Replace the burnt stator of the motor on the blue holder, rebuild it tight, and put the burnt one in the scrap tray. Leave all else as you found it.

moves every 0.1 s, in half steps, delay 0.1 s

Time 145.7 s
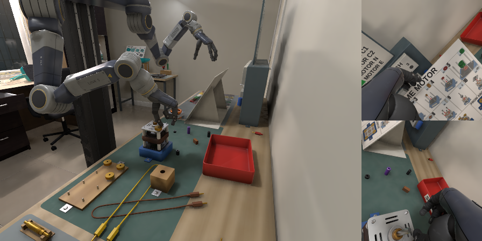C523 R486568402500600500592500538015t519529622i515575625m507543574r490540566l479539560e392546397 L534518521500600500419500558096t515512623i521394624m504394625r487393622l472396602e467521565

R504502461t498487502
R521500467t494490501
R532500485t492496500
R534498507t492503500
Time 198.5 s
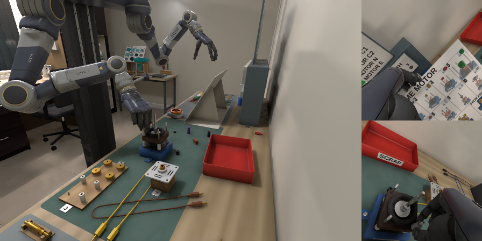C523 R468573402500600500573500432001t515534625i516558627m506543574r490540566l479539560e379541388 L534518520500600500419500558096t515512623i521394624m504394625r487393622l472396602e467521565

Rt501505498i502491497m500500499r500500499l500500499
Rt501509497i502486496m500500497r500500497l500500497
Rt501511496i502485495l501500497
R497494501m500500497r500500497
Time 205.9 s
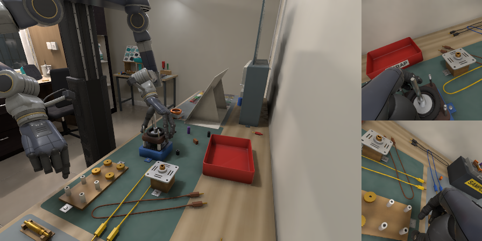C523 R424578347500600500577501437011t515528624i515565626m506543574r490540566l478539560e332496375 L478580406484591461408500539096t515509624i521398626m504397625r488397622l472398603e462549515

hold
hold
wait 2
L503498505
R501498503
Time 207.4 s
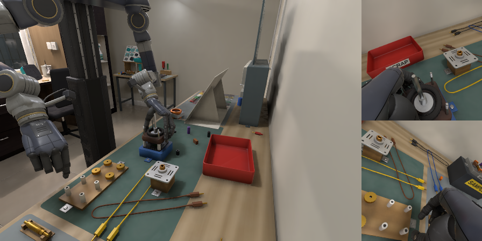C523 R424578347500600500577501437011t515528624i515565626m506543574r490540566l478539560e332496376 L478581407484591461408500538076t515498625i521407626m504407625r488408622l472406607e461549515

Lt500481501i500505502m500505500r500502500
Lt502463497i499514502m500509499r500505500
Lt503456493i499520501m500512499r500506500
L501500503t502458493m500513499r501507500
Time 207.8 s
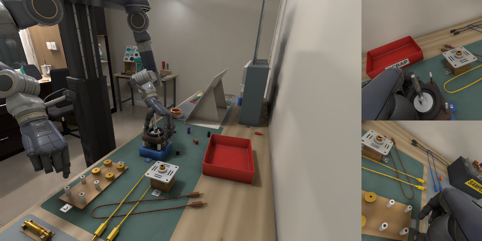C523 R424578347500600500577501437011t515528624i515565626m506543574r490540566l478539560e332496376 L478580407484591462408500539073t515496625i521408627m504408625r487408621l473408608e461549515

Lt502458492i500520499m501515498l500501501
L503500503500498500500
hold
L501494503m500514499r500507500
L501482503
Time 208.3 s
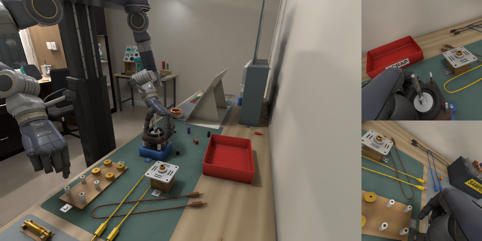C523 R424578347500600500577501437011t515528624i515565626m506543574r490540566l478539560e333496375 L478581407484591462408500539072t515495625i521409626m504408625r488408621l472409609e461549515

L501466503498500499500
L501446503
L501432504e535492484
L501422504e547490479
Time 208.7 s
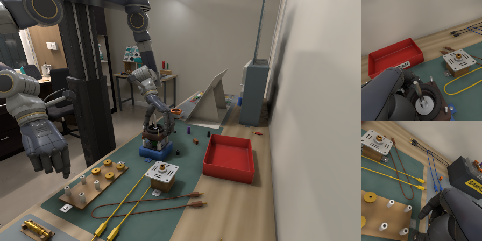C523 R425578347499600500577501437011t515528624i515565626m506543574r490540566l478539560e332496375 L478575407483591462408500539072t514495625i521409626m504408625r487408621l472409609e463549514

L501422504e548488474
L501424503e547486471
L501428503e548482469
L499428504e547480465
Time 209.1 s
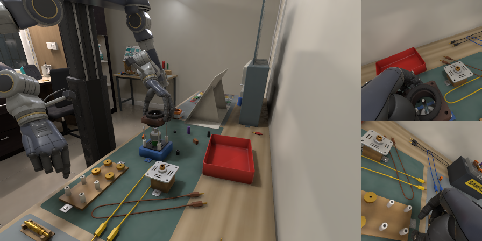C523 R425578347499600500577501437011t515528624i515565626m506543574r490540566l478539560e332496376 L478559407484591461408500539072t515495625i521408626m504408625r487408621l472409609e475545507

L516438501e546480469
L553460492500498500500e544480481
L588482487500496500500e540480492
L604494483500494500500e538480500
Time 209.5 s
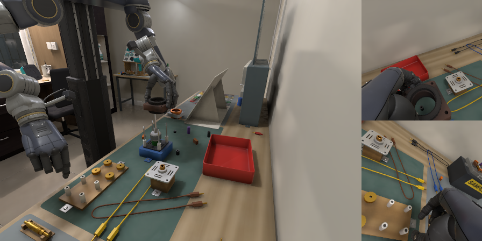C523 R424578347500600500577501437011t515528624i515565626m506543574r490540566l478539560e332496376 L483549406484591461408500538072t515495625i521408626m504408625r487408621l472409609e482542503

L609502483498494499500e537478502
L606508484498496499500e535478501
L604518485498496499500e530482499
L600530484498494499500e524484497
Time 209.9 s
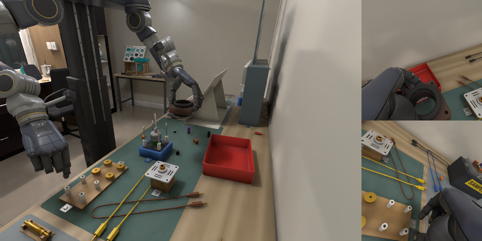C523 R425578347499600500577501437011t515528624i515565626m506543574r490540566l478539560e332496376 L506551401485591461406499535072t515495625i521408626m504408625r487408621l472409609e489538503

L595542485499494497500e521484494
L591548485499494497500e518484491
L588554487500494500500e518484485
L588556487500494500500e519480479
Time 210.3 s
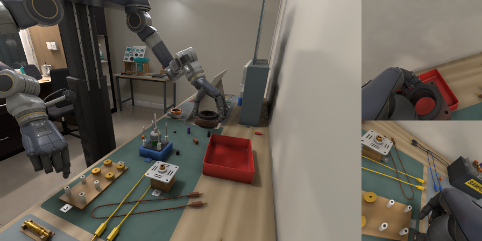C523 R425578347499600500577501437011t515528624i515565626m506543574r490540566l478539560e332496376 L528560397486591460405500532072t515495625i521408626m504408625r487408621l472409609e494534502

L584550487e521478475
L570540491499496497500e519480475
L550528495e513484479
L523510499e506490487
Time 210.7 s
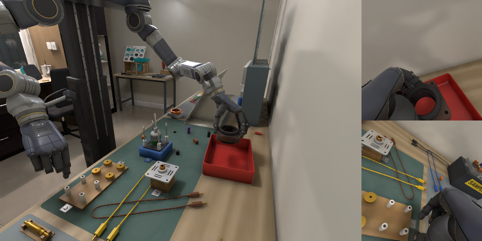C523 R425578347499600500577501437011t515528624i515565626m506543574r490540566l478539560e332496376 L546573394487591460404499529072t515495625i521408626m503408625r487408621l472409609e498530497

Le502496494
hold
hold
hold
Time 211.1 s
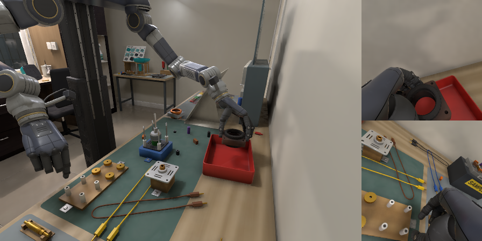C523 R425578347500600500577501437011t515528624i515565626m506543574r490540566l478539560e332496376 L549575393488591460404500528072t515495625i521408626m503408625r487408621l472409609e499529495

L494518504
L489542507498498499500
L491556508
L496550505
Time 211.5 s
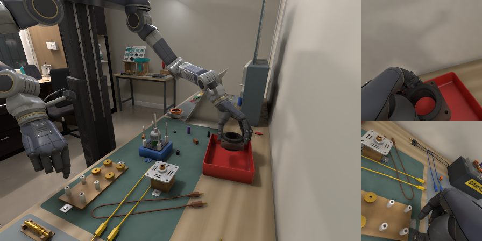C523 R425578347499600500577501437011t515528624i515565626m506543574r490540566l478539560e332496376 L548580394488591459404500527072t515495625i521408626m503408625r487408621l472409609e497531495

L499540504
L499530504
L499522504e502496492
L499514504
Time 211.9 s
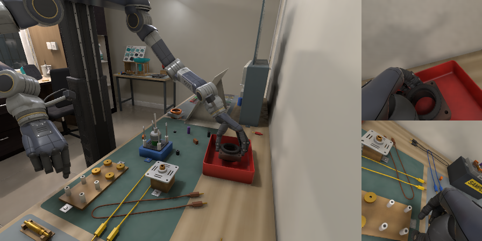C523 R425578347499600500577501437011t515528624i515565626m506543574r490540566l478539560e332496376 L547591394488591459404500527072t515495625i521408626m503408625r487408621l472409609e495532493

L499502504
hold
hold
hold
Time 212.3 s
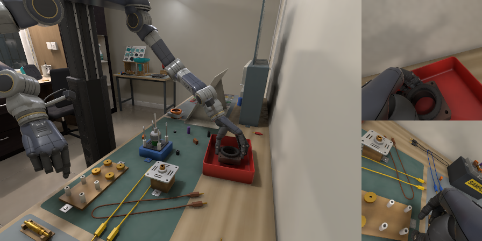C523 R425578347499600500577501437011t515528624i515565626m506543574r490540566l478539560e332496376 L547593394488591459404500527072t515495625i521408626m504408625r487408621l472409609e495532493

L499496504
Le484510491
Lt501458492i500520500r501508500e473518487
Le475518486
Le475514486
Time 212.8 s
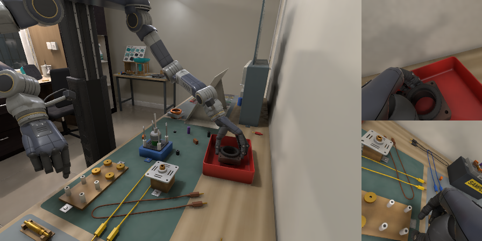C523 R425578347500600500577501437011t515528624i515565626m506543574r490540566l478539560e332496376 L547593394488591459404500527072t515495625i521408626m504408625r487408621l472409609e492534492

Le476512484
Le476512484
Le476510484
L499500502t500464495i500517501m501513499r501507500e478508482
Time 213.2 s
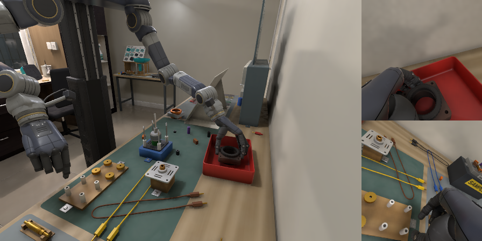C523 R425578347500600500577501437011t515528624i515565626m506543574r490540566l478539560e332496376 L547593394488591459404500527072t515495625i521408626m504408625r487408621l472409609e486537489

Lt500485500i500507501m500505500r500503500e487504487
L499500504500502500500t500501500i500499500m500499500r500499500
Lt500502500i500498500m500498500r500498500l500498499
L499500504500498500500t500502500i500497500m500497500r500497500l500497499
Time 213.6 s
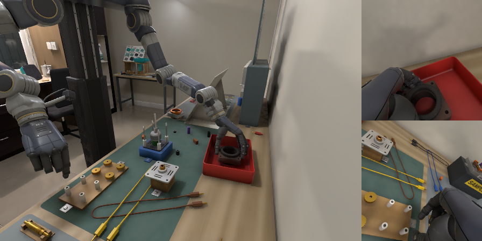C523 R424578347500600500577501437011t515528624i515565626m506543574r490540566l478539560e332496376 L547593394488591459404500528075t516497625i521407626m504407625r487407621l472409609e483538487

L499500504500498500500t500503500i500496500m500496500r500496500l500496499
L499498504t500511499i500492499m500492500r500491500l500490496
L499474502500502500500i500494499
L499442502i500498500
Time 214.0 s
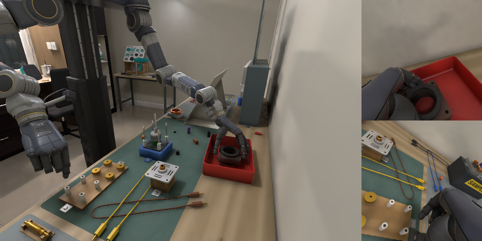C523 R424578347500600500577501437011t515528624i515565626m506543574r490540566l478539560e332496376 L547593394488591459404500527091t516505625i521399626m504400625r487400621l473402606e483538487

L496420507
L487414515t499500500i501500500
L466432535500502500500i500499500
L444458557500506500500
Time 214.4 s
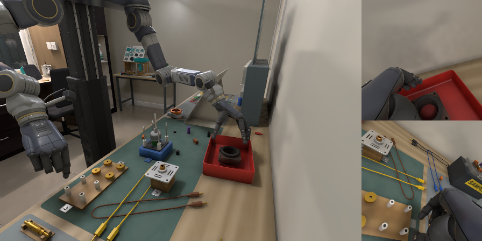C523 R425578347500600500577501437011t515528624i515565626m506543574r490540566l478539560e332496376 L544575397489591459404501528095t515509624i521399626m504398625r487397621l473399604e481541491

L429484571500508500500
L425498577500508500500
L425506577499508502500
L425506575501508503500
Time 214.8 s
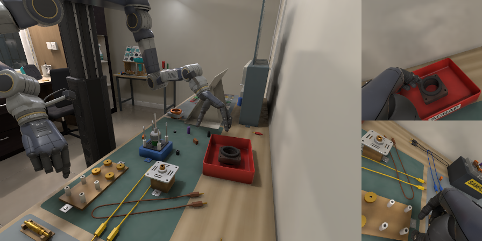C523 R424578348500600500577501437011t515528624i515565626m506543574r490540566l478539560e332496376 L530573411487591460405501532096t515509624i521398625m504398625r487397621l473399604e469547500

L425506575502508501500
L425506577500508500500
L425506577499508502500
L425506577499508502500
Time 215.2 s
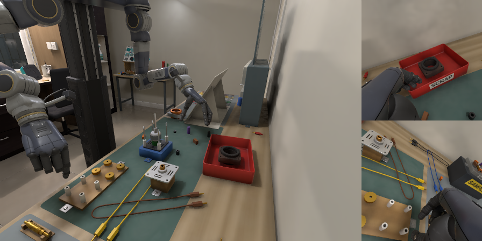C523 R424578347500600500577501437011t515528624i515565626m506543574r490540566l478539560e332496375 L514574426485591460407501537096t515509624i521398625m504398625r487397621l473399604e448551511

L425506575500508500500
L427506577502508501500
L434504582502510501500
L443504587499512502500
